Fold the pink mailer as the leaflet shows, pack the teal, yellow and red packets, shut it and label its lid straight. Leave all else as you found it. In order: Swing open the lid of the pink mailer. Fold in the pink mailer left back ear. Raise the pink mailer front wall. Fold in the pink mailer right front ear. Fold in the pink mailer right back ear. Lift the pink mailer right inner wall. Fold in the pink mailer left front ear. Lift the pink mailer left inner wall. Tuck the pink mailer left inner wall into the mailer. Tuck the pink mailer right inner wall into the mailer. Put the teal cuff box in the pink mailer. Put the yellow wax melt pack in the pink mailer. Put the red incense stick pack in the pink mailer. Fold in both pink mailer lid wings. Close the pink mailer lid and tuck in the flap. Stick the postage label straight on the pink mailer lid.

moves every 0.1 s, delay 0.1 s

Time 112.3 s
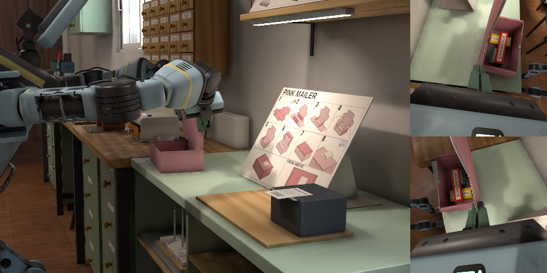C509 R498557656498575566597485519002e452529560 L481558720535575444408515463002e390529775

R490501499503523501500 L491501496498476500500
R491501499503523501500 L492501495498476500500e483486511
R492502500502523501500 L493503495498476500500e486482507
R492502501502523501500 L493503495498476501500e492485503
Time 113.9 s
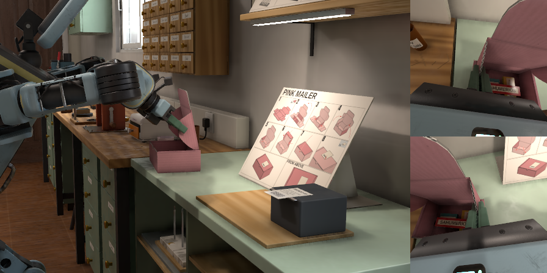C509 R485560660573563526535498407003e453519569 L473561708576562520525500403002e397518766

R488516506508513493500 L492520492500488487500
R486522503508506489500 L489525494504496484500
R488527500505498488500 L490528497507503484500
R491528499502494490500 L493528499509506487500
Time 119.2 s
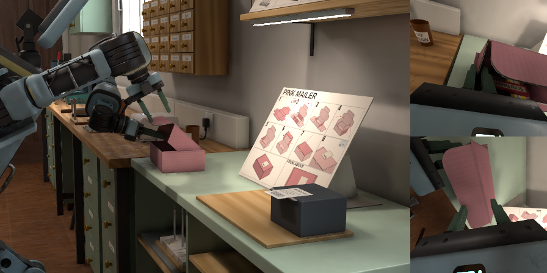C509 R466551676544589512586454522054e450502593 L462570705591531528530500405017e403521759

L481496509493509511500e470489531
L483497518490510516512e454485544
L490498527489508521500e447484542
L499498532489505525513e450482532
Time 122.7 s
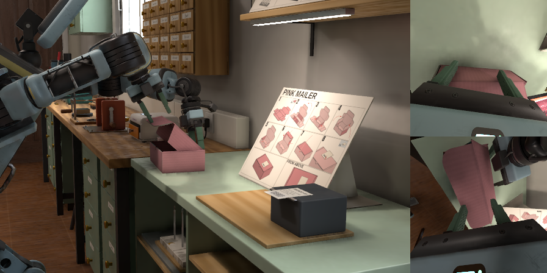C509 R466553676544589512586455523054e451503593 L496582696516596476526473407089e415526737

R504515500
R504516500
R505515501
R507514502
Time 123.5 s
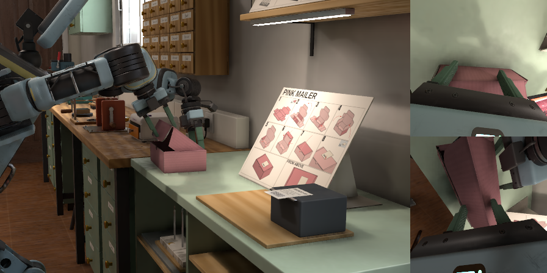C509 R471564677544589512586455524052e453509594 L496582696516596476526473407090e415526737

R501515500500500500494
R498515500e501503500
R497514499
R498509499
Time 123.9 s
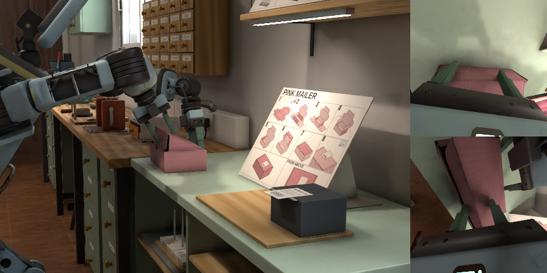C509 R470569677544589512586455524047e454511594 L496582696516596476526473407090e415526737

hold
R501502500
hold
R501502500499500501513
R500502499498499507500
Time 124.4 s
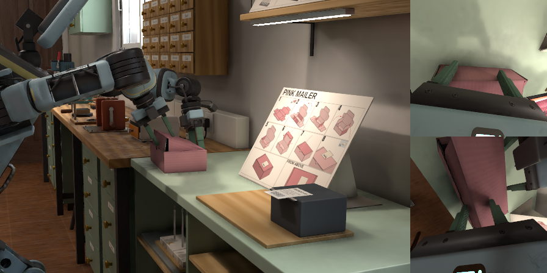C509 R469570677544589512586455524049e454511594 L496582696516596476526473407089e415526737

R498502499497498513527
R493503498497499511500
R489506497498500506506
R490511497499500503500
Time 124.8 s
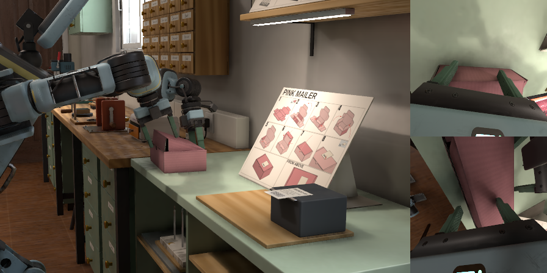C509 R467572676531595509591468527080e454513594 L496582696516596476526473407089e415526737

R492517498
R494520498
R496518499
R498511499
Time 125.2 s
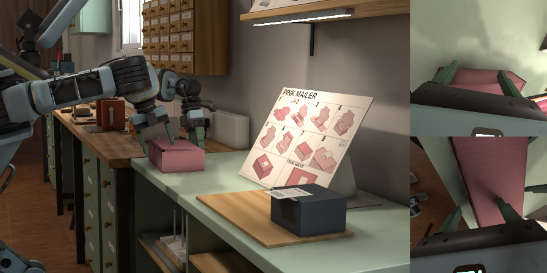C509 R465578675530595509591469527080e455517594 L496582696516596476526473407089e415526737

hold
hold
R499491500500500501483 L501488500500500500488
R499480500500500502469 L501476500500500500468
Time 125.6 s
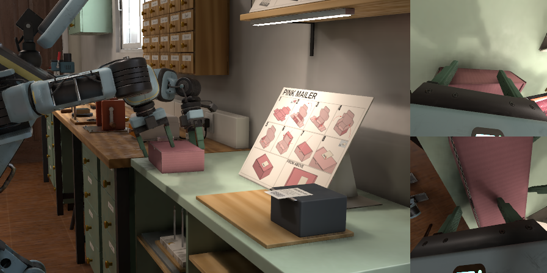C509 R464578675529595509591469527079e455516594 L496581696516596476526473407089e415526737

R500473499500500500500 L501468500
R501477496500500498483 L499470501500499500462
R506485486501500496500e497489485 L496473504502499500500
R511492473501501495500e497492472 L492479507506499501470e495479501
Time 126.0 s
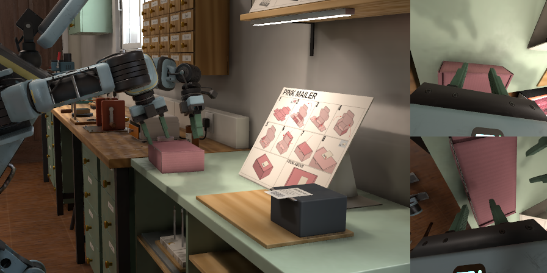C509 R465569672532594510590467527048e454512591 L495568697516596477527474407038e415519736

R516496458501502494500e496497458 L486483510510499501500e494476504
R521497447501502493497e494501446 L481485512514498502476e491477505
R523498441501501492500e489504439 L478490515515498502500
R523498440501501492500e484506438 L479495514515499502500
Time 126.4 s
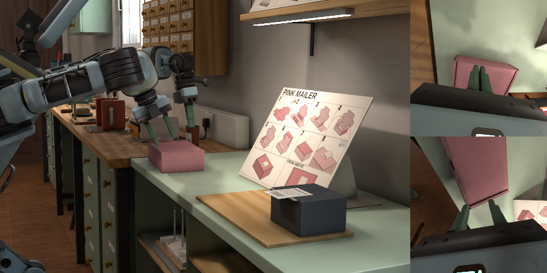C509 R474567651542590511587457524045e451512569 L488562702514599496529492405000e411509738

R523498439501502492500 L486498510509499501500
R524498439501502492497 L495499503503500501500
R524499438501502492500
R524499438502502491500e466518446
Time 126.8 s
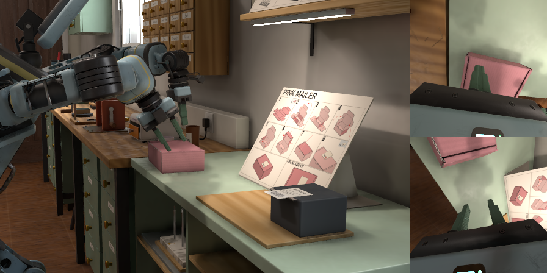C509 R484566625552584512582446521042e441518543 L484561704513599504530500405000e410507739

R524498438502502491500e462517450
R523498439501502491496e461520456
R524499438501502491500e459520461
R524500439501502491500
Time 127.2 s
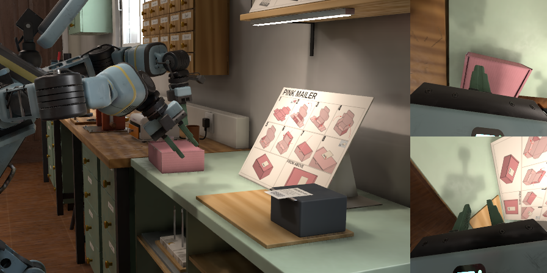C509 R494566599564576513574435517038e424526524 L484561704513599504530500405000e410507739

R524500438502502491500
R523501439502502491496
R523500439501502491500
R524501438501502491500
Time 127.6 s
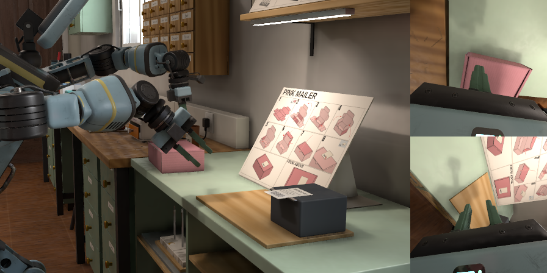C509 R505566573574567513565425513034e408534514 L484561704513599504530500405000e410507739

R523501440502502491500
R522501442502502492497
R520501447501502492500
R519501450501502492500
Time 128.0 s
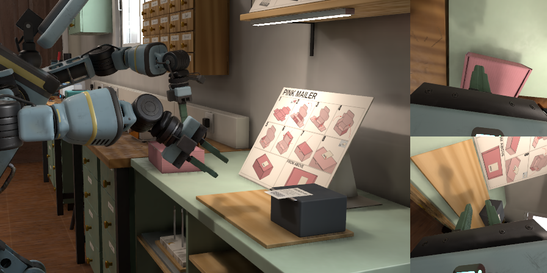C509 R515566548582557512556418510031e400537510 L484561704513599504530500405000e410507739

R519501450501501493500
R518501451501501493496e499504500
R519502452501502493500
R518502454501502493500
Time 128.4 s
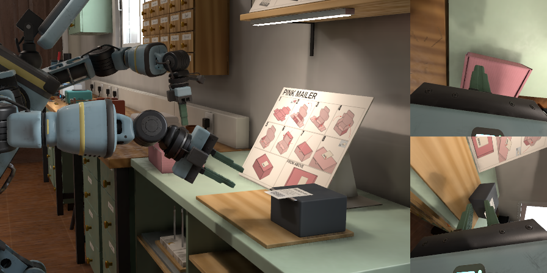C509 R523567527587547511547412507027e399538510 L484561704513599504530500405000e410508739

R516501459501501494500
R512502466501501495500
R507502481
hold
